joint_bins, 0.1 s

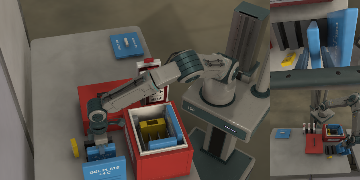R joints -2 50 -39 81 34 61 -4, 621 -218 191, 1 0 -100, 64 77 1, 29. Torso joints 526. Base. Camera 1238 435 1391, -56 -44 -70, -61 79 -1

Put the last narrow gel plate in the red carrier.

128 128 128 128 128 128 128 0 128 128 128 128
